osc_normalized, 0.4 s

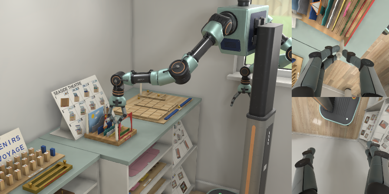R 95 -254 70, 0 0 -100, 94 34 0, 126, tips 0 -75 146, 12 74 147, -12 74 147. L 456 602 145, 7 4 -100, -83 -55 -8, 3, tips 0 12 145, 12 -9 146, -12 -6 146. Base. Camera -727 1925 882, 57 -76 -32, -80 -60 0

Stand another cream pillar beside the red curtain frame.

[0.000, 0.000, 0.000, 0.000, 0.000, 0.000, -1.00, 0.000, 0.000, 0.000, 0.000, 0.000, 0.000, 0.000, 0.000, 0.000, 0.000, 0.003, -0.053, 0.000, 0.000, 0.000, 1.00, 0.000, 0.000, 0.000, 0.000, 0.000, 0.000, 0.000, 0.000, 0.000, 0.000, 0.000, 0.000]
